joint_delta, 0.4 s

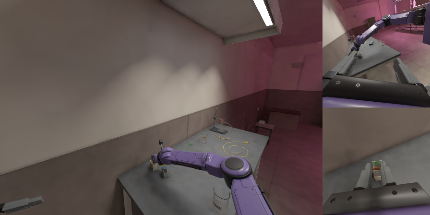R joints 109 60 53 76 -111 -30 -119, 721 -488 959, 81 -15 -57, -19 -98 0, 24. L joints 123 37 42 85 58 -87 68, 517 58 1124, -25 -97 -7, -86 26 -43, 94. Torso joints 719. Base. Camera 123 -59 1487, 76 -61 -23, -63 -78 0

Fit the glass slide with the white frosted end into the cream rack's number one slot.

R493499499500485506513498 B500500500
